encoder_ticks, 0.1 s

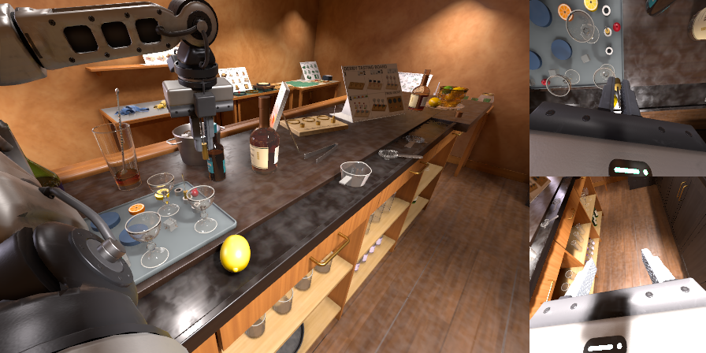R joints 112 64 -90 119 63 -65 -125, 529 -232 247, 84 12 -53, 14 -99 0, 76. L joints 23 116 -9 108 -72 97 87, 307 483 197, 4 17 -98, 97 -25 0, 11. Torso joints 479. Base. Head 48 30. Camera 99 67 378, 58 64 -50, 74 -67 0
3326,2776,1022,3403,2768,1311,625,76,2312,3365,1946,3277,1223,3150,3033,11,479,0,0,2048,2594,2389

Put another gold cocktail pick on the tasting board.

3325,2775,1022,3401,2768,1312,624,76,2308,3365,1950,3275,1223,3150,3033,9,479,25,0,2048,2591,2389
